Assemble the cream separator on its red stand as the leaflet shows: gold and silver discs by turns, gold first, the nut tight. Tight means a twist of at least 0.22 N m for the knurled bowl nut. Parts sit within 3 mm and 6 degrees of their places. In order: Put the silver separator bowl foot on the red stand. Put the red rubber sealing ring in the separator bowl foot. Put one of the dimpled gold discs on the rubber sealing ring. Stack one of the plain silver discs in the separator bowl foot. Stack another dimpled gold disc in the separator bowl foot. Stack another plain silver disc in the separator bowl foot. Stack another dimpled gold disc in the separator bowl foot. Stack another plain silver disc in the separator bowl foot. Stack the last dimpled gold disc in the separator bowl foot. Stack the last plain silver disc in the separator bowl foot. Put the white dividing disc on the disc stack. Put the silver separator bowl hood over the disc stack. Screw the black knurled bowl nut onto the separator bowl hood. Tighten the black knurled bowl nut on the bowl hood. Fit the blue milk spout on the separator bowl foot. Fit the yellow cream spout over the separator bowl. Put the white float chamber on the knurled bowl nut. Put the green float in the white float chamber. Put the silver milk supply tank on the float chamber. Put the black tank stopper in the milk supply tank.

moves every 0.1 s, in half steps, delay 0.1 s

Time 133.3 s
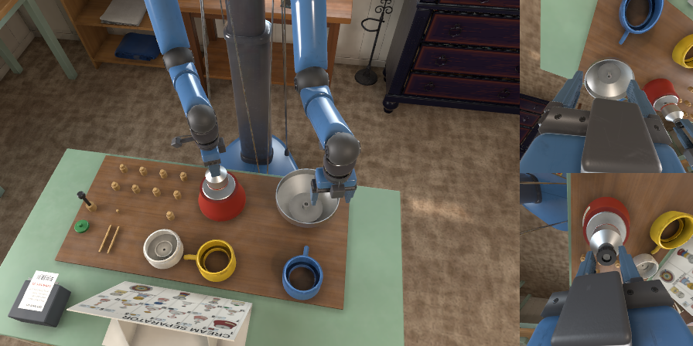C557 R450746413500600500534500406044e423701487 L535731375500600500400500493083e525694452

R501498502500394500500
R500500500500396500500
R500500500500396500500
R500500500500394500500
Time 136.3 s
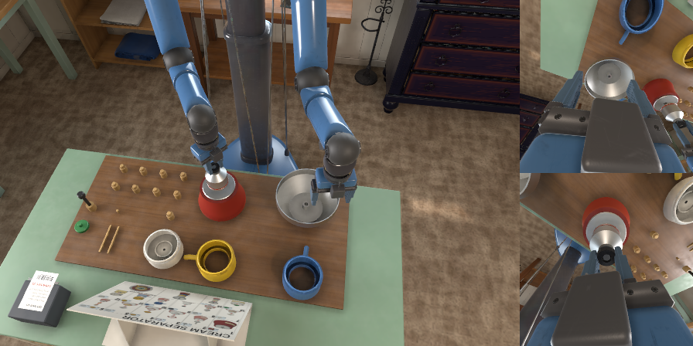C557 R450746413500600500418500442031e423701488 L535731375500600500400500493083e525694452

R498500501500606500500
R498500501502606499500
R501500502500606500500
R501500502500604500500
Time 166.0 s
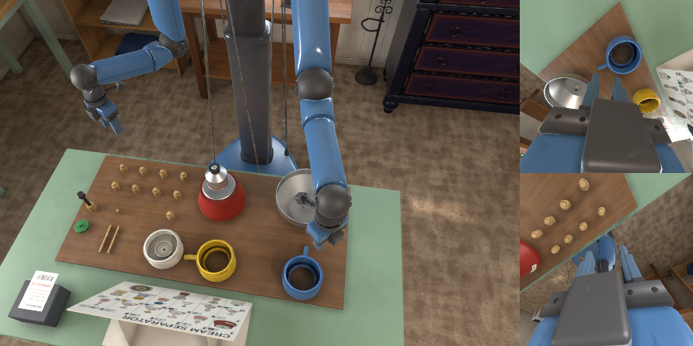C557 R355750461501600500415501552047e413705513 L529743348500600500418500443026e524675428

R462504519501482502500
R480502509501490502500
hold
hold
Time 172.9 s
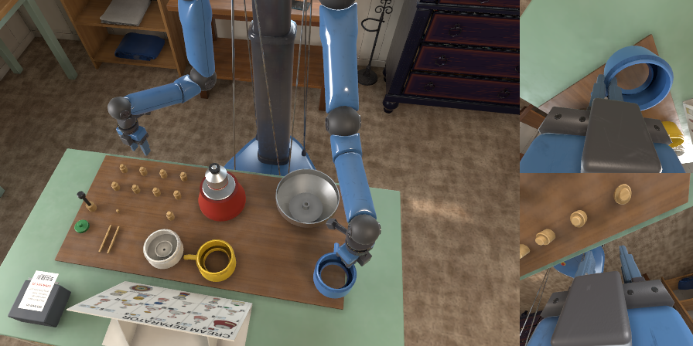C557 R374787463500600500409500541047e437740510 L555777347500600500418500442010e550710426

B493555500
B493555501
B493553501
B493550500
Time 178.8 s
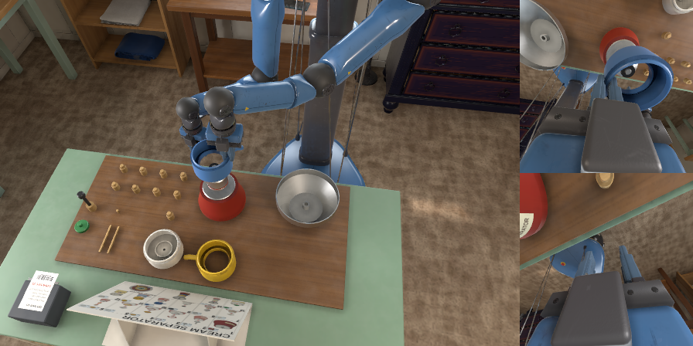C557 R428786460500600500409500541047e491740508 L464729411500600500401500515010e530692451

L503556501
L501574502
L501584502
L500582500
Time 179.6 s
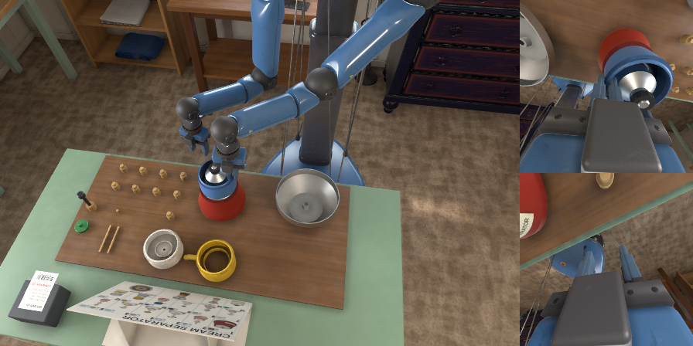C557 R428786460500600500409500541047e491740508 L464757412500600500401500515010e533697452

L501510502
hold
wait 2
R500500500500500500479 L500498500500500500514
L500498500500500500507
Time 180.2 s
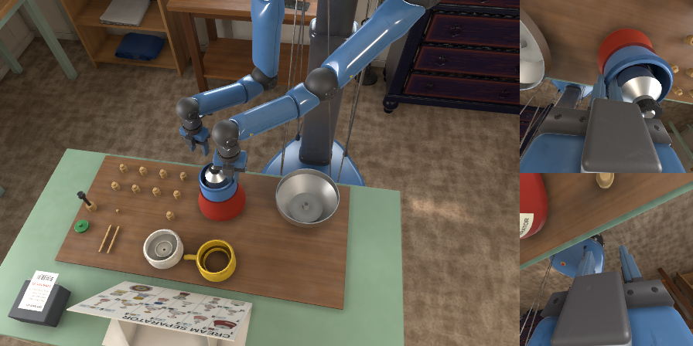C557 R428786460500600500409500541047e491740508 L464760412500600500401500515010e533698452

hold
hold
hold
hold
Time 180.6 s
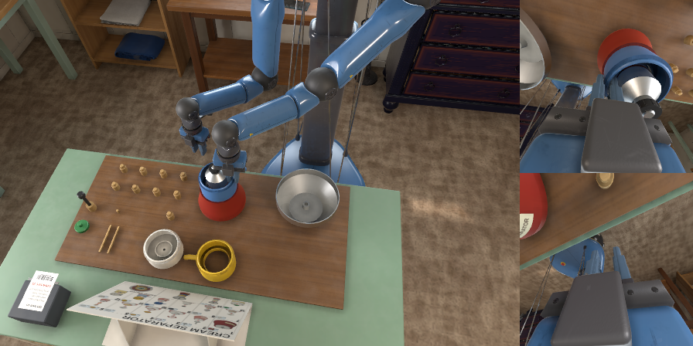C557 R428787460500600500409500541026e491740508 L464760412500600500401500515017e533697452

R501486497500498500500 L502488499
R499466492500496500500 L500466500
R492456471500488500500 L504440500
R483456442500476500500 L513416499
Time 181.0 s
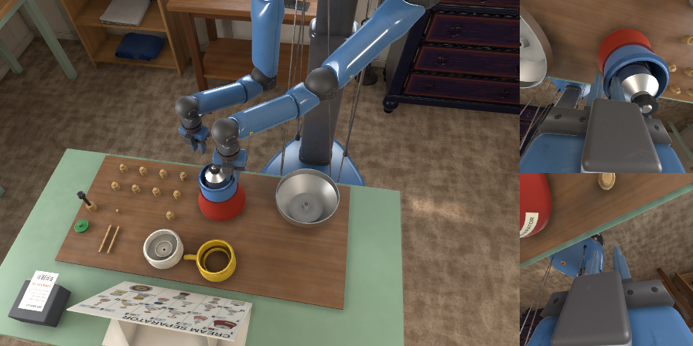C557 R428783459500600500408500540026e490740507 L464757412500600500401500515017e533698452

R481460421500468500500 L537428495497500499500
R480464415500466500500 L568466492497498499500
R482468414500466500500 L592506490497496499500
R487468416500464500500 L598532490496496500500
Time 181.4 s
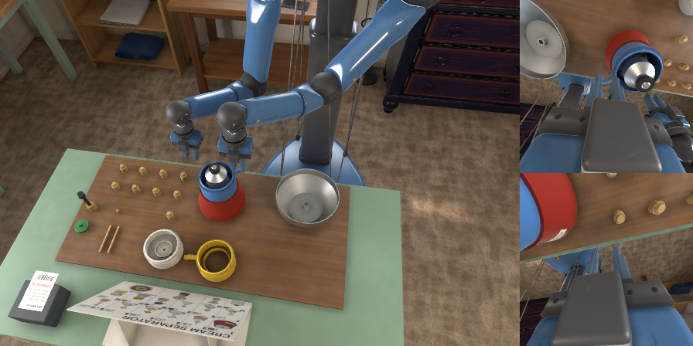C557 R423774444500600500402500519026e479738497 L472743411499600498401500514017e538704453

R490470417500464500500 L598546490496496500500
R491472419498466501500 L597548492496496500500
R495476419498466501500 L597544492495498498500
R499478422500464500500 L597540492495498498500
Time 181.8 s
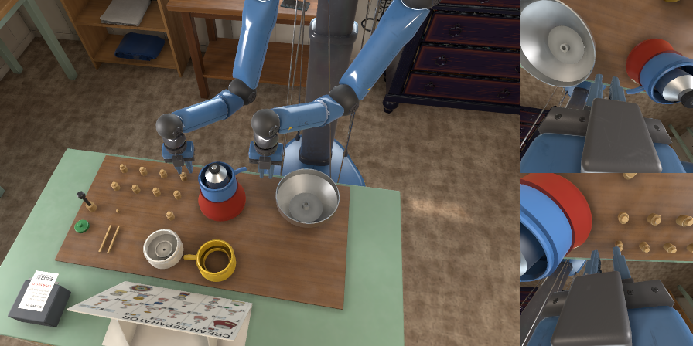C557 R421768425500600501400500491026e470733483 L494751409498600495401499511017e554720457

R503480422500464500500 L599536492496496500500
R508482422497466499500 L601530491496496500500
R513484425497466499500 L602526493496496500500
R518486427498464501500 L602524494496496500500
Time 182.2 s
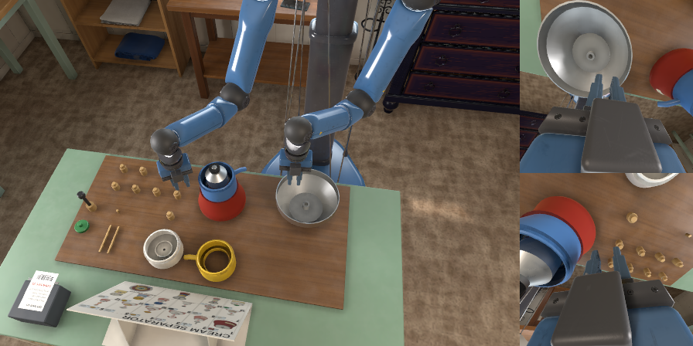C557 R422764407500600500407500464026e466726470 L516759407499600491400499509017e570731464

R523490429498464501500 L602520494495496498500
R529492431500466500500 L602514493495496498500
R536496432500466500500 L603510492494498501500
R543502433498466501500 L604508494494498501500
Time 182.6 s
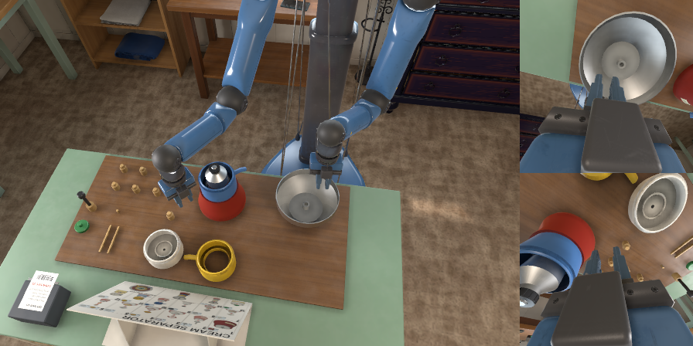C557 R428761389500600501422501438026e465717457 L542764405499599486400499506017e588738474

R548508435498466501500 L605504496495496498500
R553514436498464501500 L605498496495496498500
R559526439500466500500 L604494494495496498500
R564540448500468500500 L602492494495496498500
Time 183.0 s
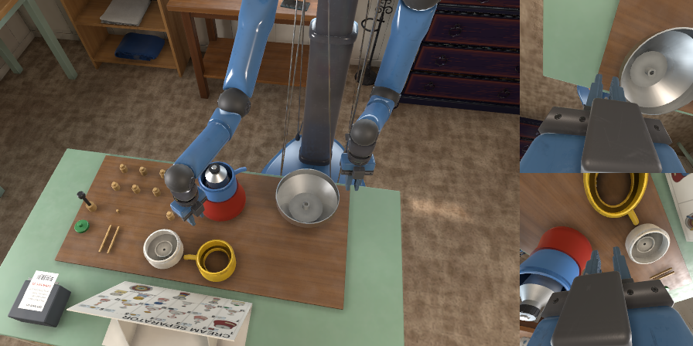C557 R437763376500600500439500421026e468712450 L562765404499598483400499504017e594739480

R566552460497474499500 L602490494496496500500
R560560478497482499500 L605490496496496500500
R547554493500490500500 L605490496495496498500
R529536501 L604490494493496499500
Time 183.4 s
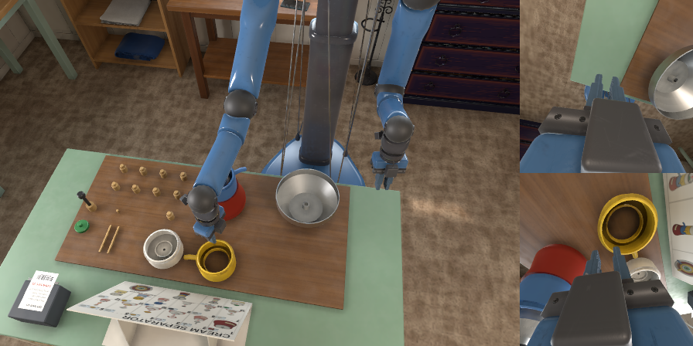C557 R453776367500600501457501410026e475708443 L588762403499598478400499501017e599740487

R514518503 L604494494493496499500
R503508503 L605496496495496498500
L605498496495496498500
L603500492495496498500
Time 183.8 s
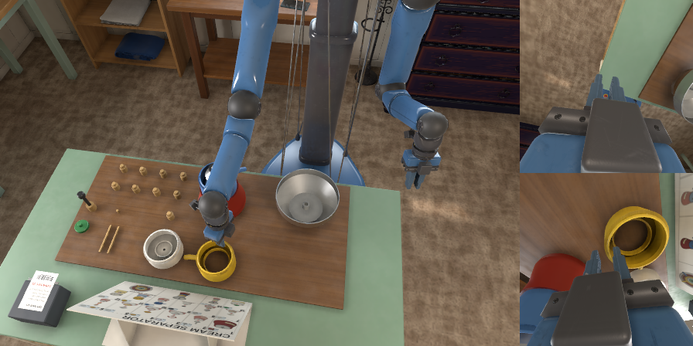C557 R456780368500600501458500409026e476709444 L609761402500597474400499498017e600740488

L605502491495496498500
L606504493495496498500
L606506493495496498500
L606510493495496498500
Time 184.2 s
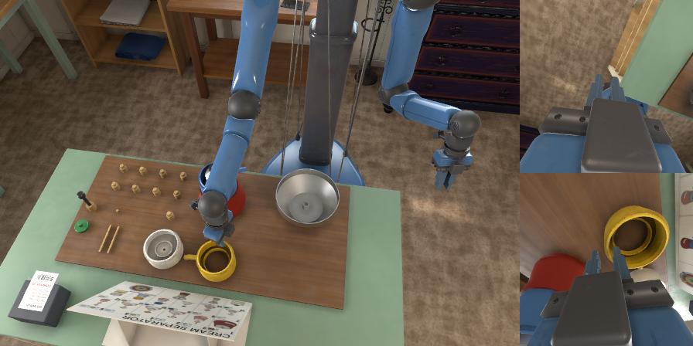C557 R455780368500600500457500409026e476709444 L635762401501595470400499495017e604740483

L603512492496496500500
L596512491496496500500
L576510493495498498500
L549506496
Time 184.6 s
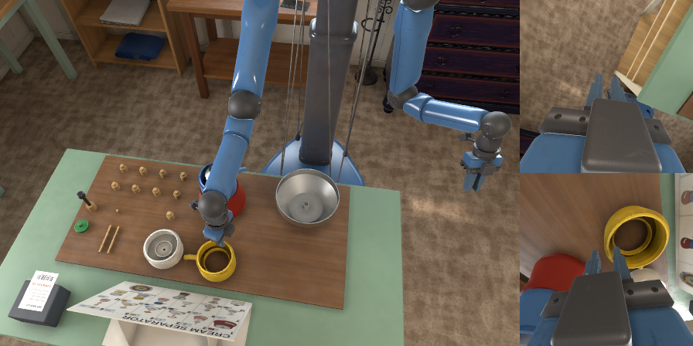C557 R455780368500600500457500409026e476709444 L655764400501594467400499493017e609739479

L525502498
L510500498
L502500499
hold
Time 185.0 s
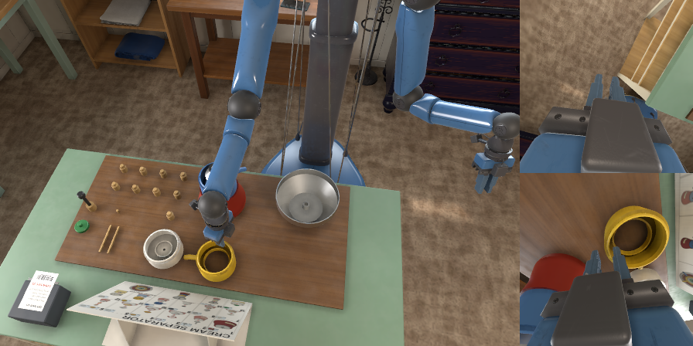C557 R456780368500600500457500409026e476709444 L662765399502594466400500493017e612738477

hold
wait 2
R503498501
hold
R501500502
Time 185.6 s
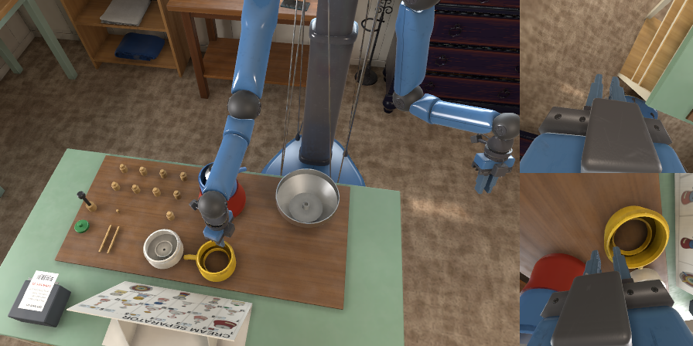C557 R456780368500600500457500409026e476709444 L662765399502594466400500493017e612738477

hold
hold
R498518501
R498538501
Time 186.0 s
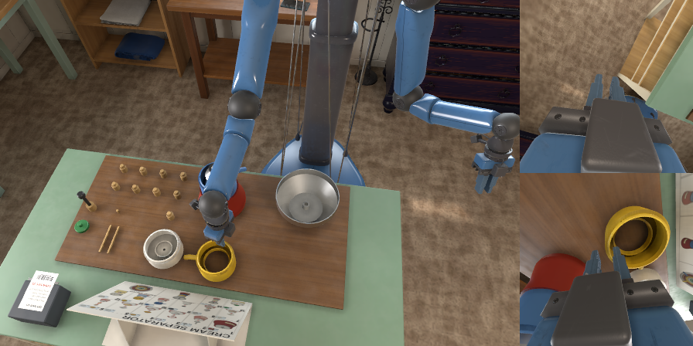C557 R456780368500600500457500409026e476710444 L662765399502594466400500493017e612738477

R498538501
R499526498
R499512498
hold
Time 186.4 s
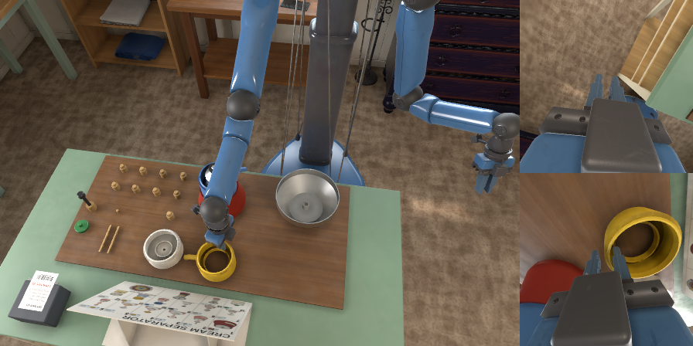C557 R455788368500600501457501410026e475707442 L662765399502594466400500493017e612738477

R501500502
hold
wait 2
R500500500500500500474
hold
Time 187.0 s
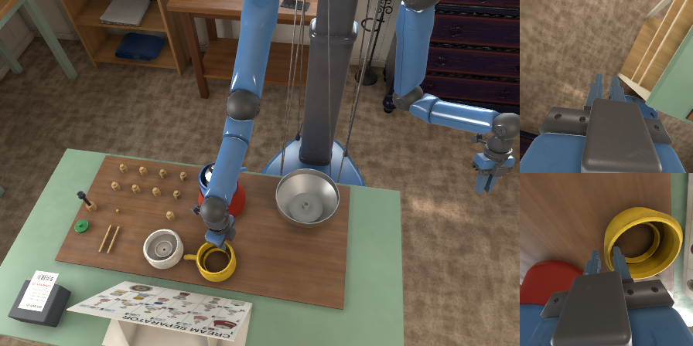C557 R455788368500600500457500409026e475706442 L662765399502594466400500493017e612738477

hold
hold
hold
hold
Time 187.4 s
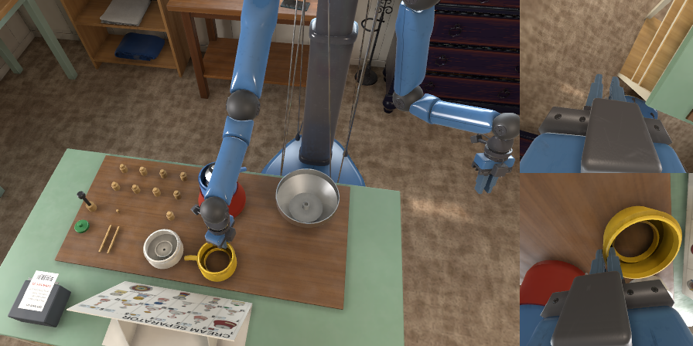C557 R455788368500600500457500409009e475706442 L662765399502594466400500493017e612738477

R503486501
R507462501
R526446504498504501500
R558440512498508501500
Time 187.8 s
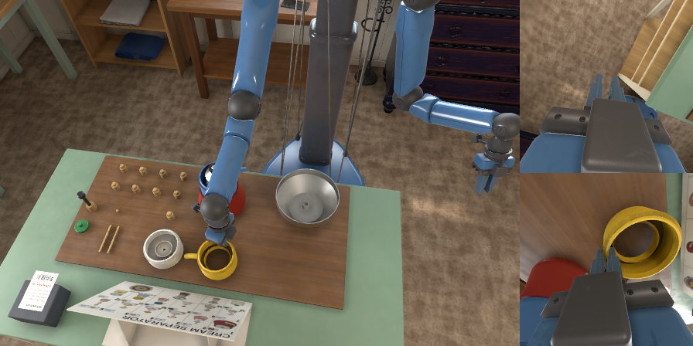C557 R457783368500600500457500410009e476709443 L662765399502594466400500493017e612738477

R585444515500512500500
R597450517502514499500
R601458517502516499500
R601462517500516500500
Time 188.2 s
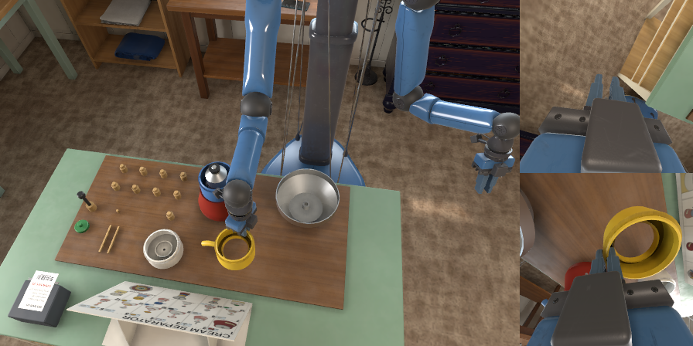C557 R478770372500600500447500415009e487718451 L662765399502594466400500493017e612738477

R601464517500516500500
R602464519499516498500
R604464518499516498500
R604468518500516500500
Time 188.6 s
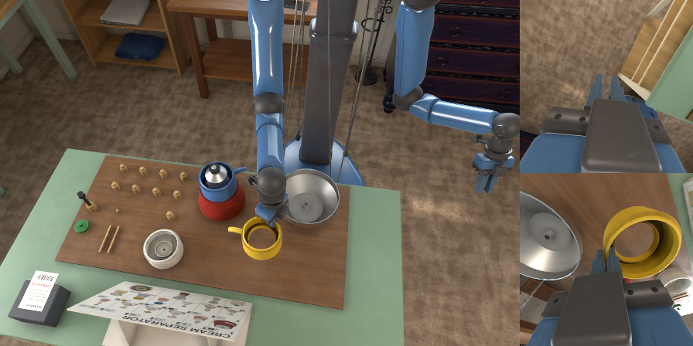C557 R498763375500600499438500422009e494721454 L662765399502594466400500493017e612738477

R604470518500514500500
R606472517502514499500
R606474517502516499500
R604476518500516500500
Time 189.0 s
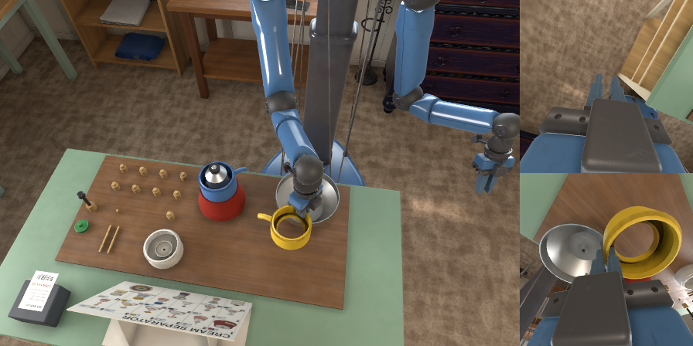C557 R521757379500600500429500429009e504720454 L662765399502594466400500493017e612738477

R604478518499516498500
R606480517499516498500
R604480518500516500500
R604474518500516500500
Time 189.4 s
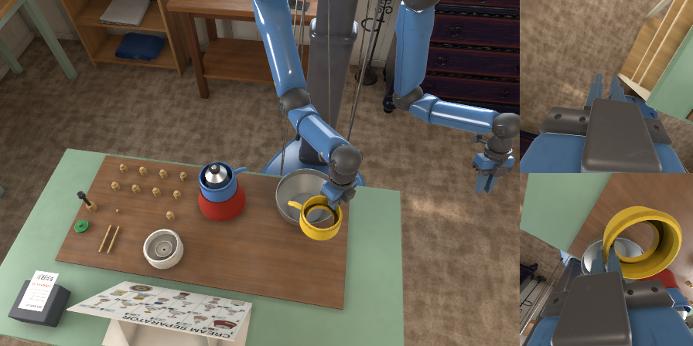C557 R545752383500600500421500439009e514718454 L662765399502594466400500493017e612738477

R602470519500516500500
R602464519500514500500
R599460518500514500500
R596456519497514499500
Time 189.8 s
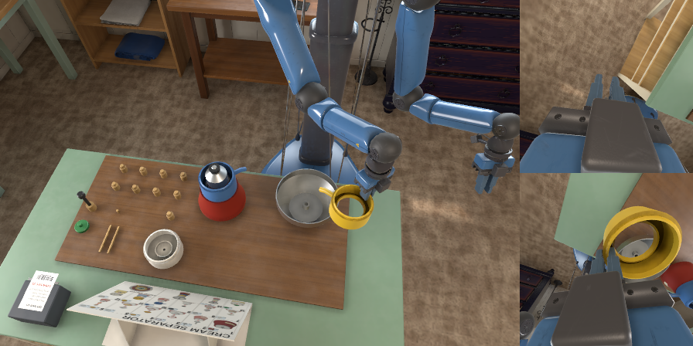C557 R568745387500600501414500449009e527712453 L662765399502594466400500493017e612738477

R594450520497514499500
R593446518500514500500
R589444518500514500500
R582444517500512500500
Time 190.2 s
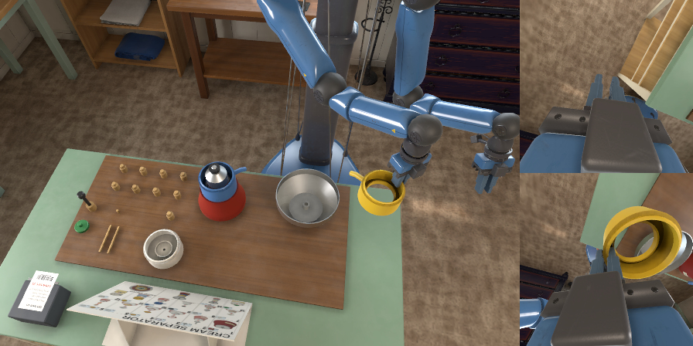C557 R589734392500600500409500459009e539701451 L662765399502594466400500493017e612738477

R565454513500510500500
R542468510499506498500
R520482506499504498500
hold
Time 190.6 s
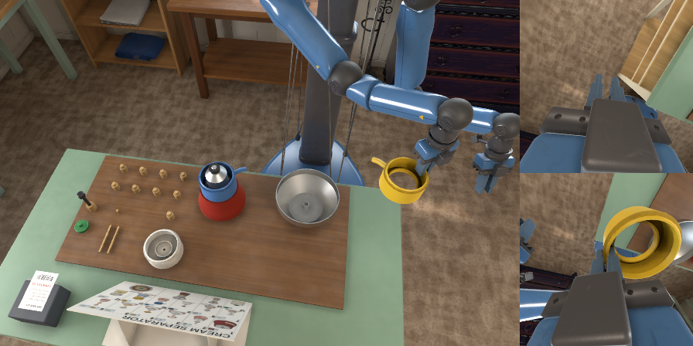C557 R601726395500600500406500465009e548691450 L662766399502594466400500493017e612738477

R500498500
hold
hold
B500499500
B500494500
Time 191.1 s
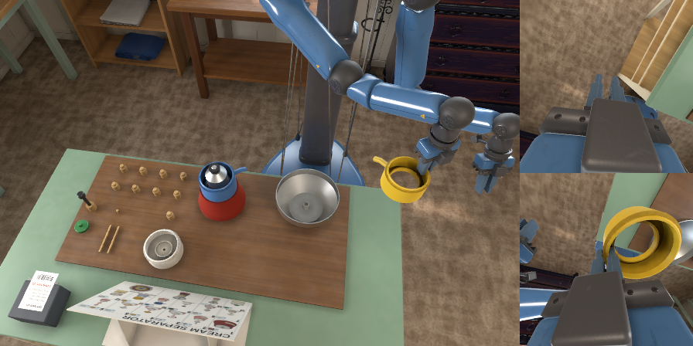C557 R602726394500600500406500466009e549690450 L662765399502594466400500493017e612738477

B500485500
B500477500
B500470500
B500463500
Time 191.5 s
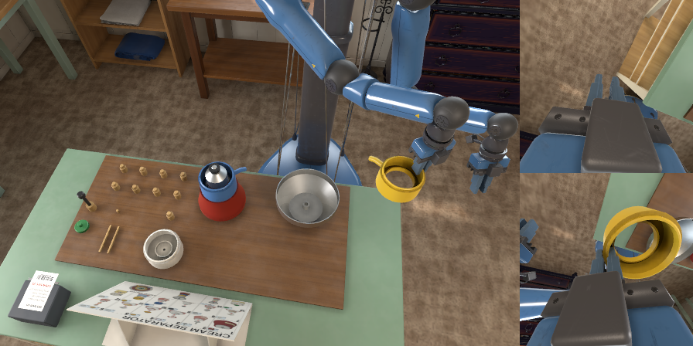C557 R597726395500600500406500466009e543690451 L657766400502594466400499493017e606738478

B500456500
B500451500
B500446500
B500441500
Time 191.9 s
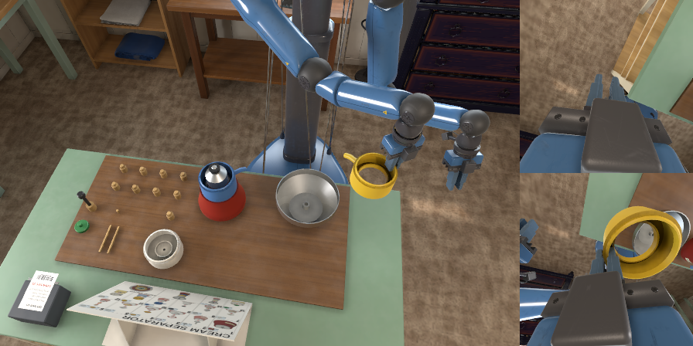C557 R578726399500600500406500466009e525690455 L637766403502594466400500493017e587738481

B500437500
B500435500
B500432500
B500431500
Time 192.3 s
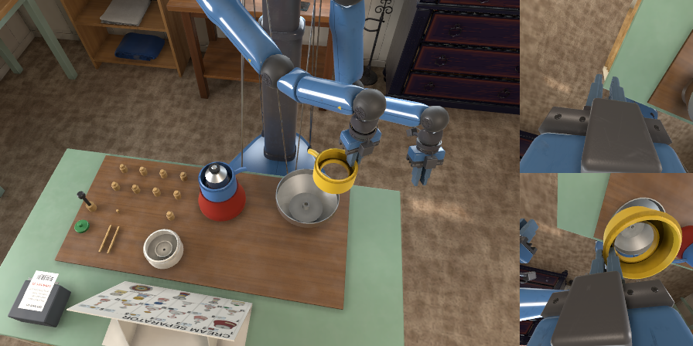C557 R550726404500600500406500466009e497690460 L610765408502594466400500493017e560738486

B500431500
B500431500
B500432501
B500434501
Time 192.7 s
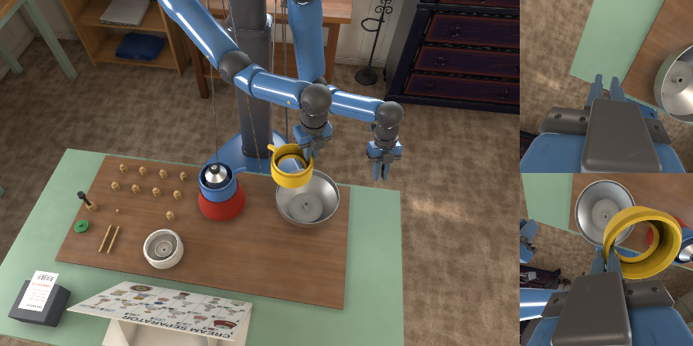C557 R516726410500600500406500466009e459690466 L576765414502594466400500493017e522738493

R500498500 B500438500
B499442500
B499446500
B500451500
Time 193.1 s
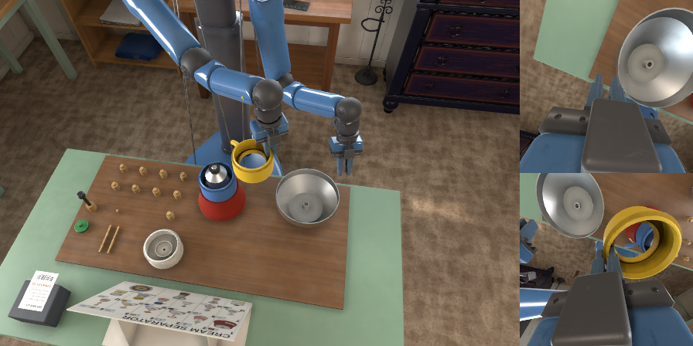C557 R488726414501600500406501466009e433690471 L549765419503594466400500493017e496738497

B500457500
B500463500
B500471500
B500478500
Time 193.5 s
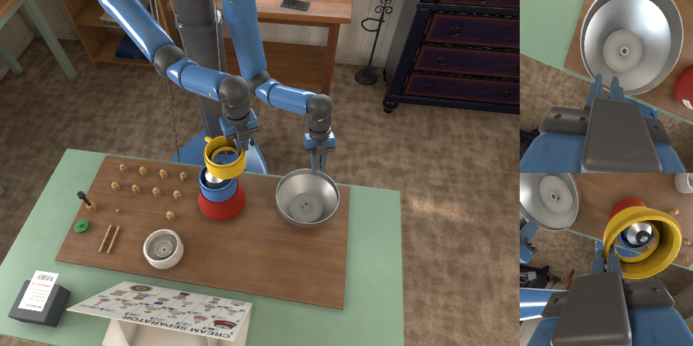C557 R472725417501600500406501466009e420690473 L532765422503594466400500493017e483738500

B500485500
hold
hold
hold
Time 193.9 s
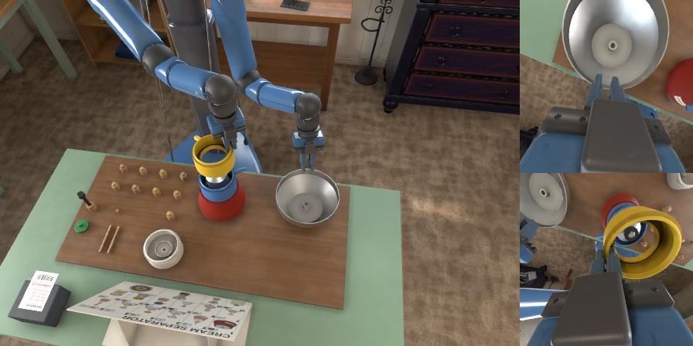C557 R465725419501600500406501466009e413690474 L525765424503594466400500493017e476738501

hold
hold
hold
hold
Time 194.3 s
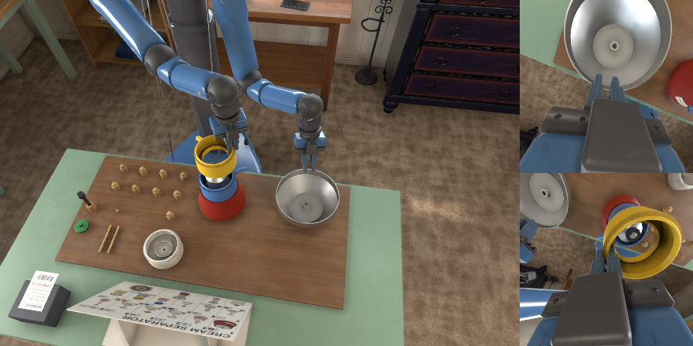C557 R466726418500600500406500466009e413690474 L526766423502594466400500493017e476738501

hold
hold
R496516500
R491530500
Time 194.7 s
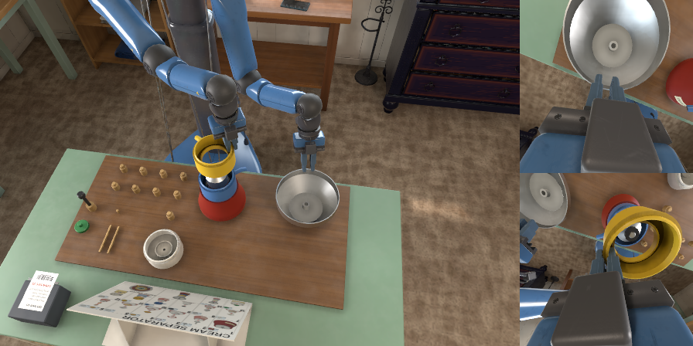C557 R466726418500600500406500466009e413690474 L526765423502594466400500493017e476738501

R489528500
R492518501
R496510502
R500502500
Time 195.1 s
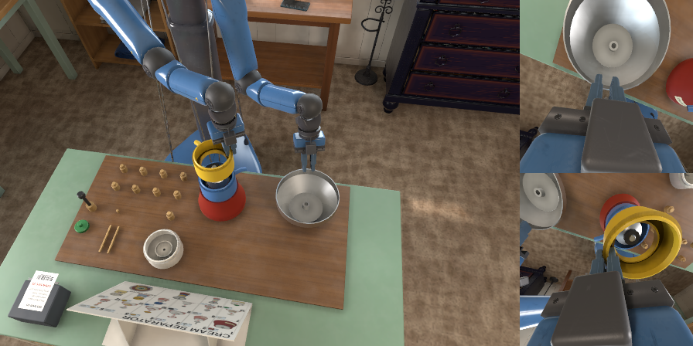C557 R464732418500600500406500466009e411693475 L526765423502594466400500493017e476738501

R500498500
hold
hold
hold
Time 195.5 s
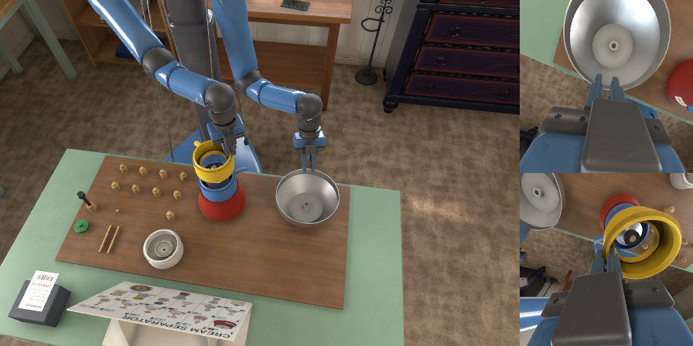C557 R464732418500600500406500466009e411693475 L526765423502594466400500493017e476738501

hold
hold
R498498501
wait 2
R498498501501500502500
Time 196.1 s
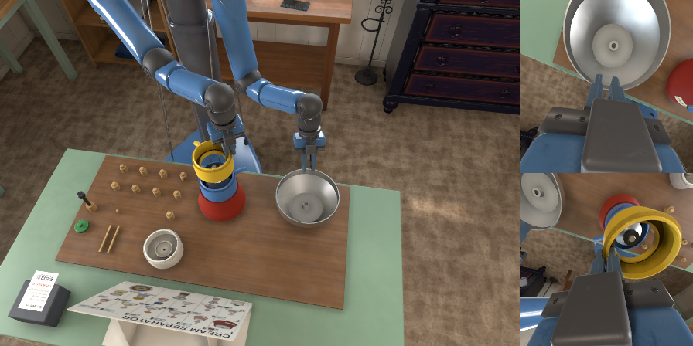C557 R464732418500600500406500466009e411694475 L526765423502594466400500493017e476738501

hold
R500502500498502501500
R498510501498506501500
R496526502500506500500
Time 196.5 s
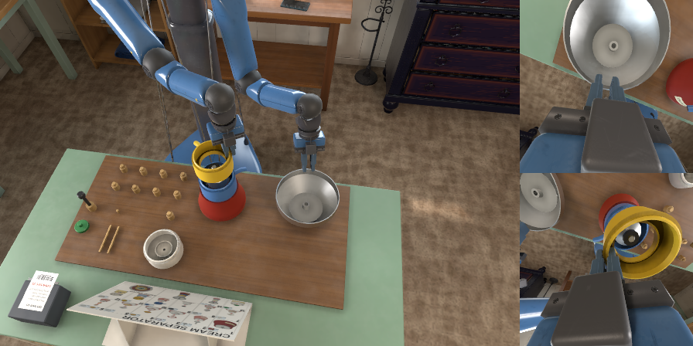C557 R464733418500600500406500467009e411694475 L526765423502594466400500493017e476738501

R498548501
R500556500
R500548500
R500536500
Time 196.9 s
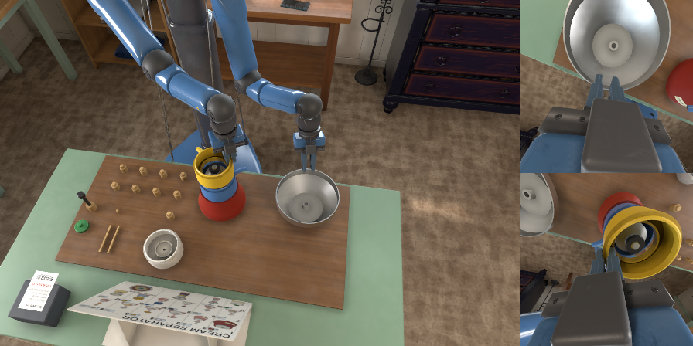C557 R463743418500600500405500469009e410696476 L526765423502594466400500493017e476738501

R499526503
R499514503
hold
R500500500
